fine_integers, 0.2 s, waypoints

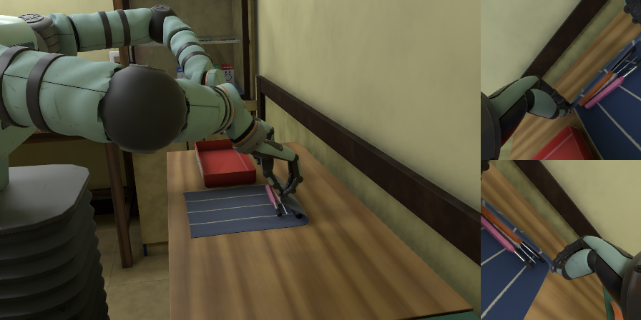R 570 -95 869, 8 0 -100, 100 0 8, 0, tips 14 37 103, 18 48 105, 3 44 103. L 570 93 869, 8 0 -100, -100 0 -8, 0, tips 12 -33 105, 16 -42 105, 3 -41 106. Base. Camera 389 -828 1191, 13 94 -32, 99 -15 -3
56993,-9457,86921,21783,21829,928,0,1420,3687,10275,1763,4828,10467,336,4397,10310,56999,9275,86939,-21776,21814,-854,0,1151,-3258,10495,1625,-4231,10545,270,-4137,10562,0,0,0

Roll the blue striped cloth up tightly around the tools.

55801,-9455,85267,21596,21647,1249,0,1422,4461,9975,1708,4117,10235,341,4408,10374,55728,9334,85308,-21607,21644,-1174,0,1375,-4813,9931,1651,-3234,10187,359,-3664,10295,-10,-2,-1
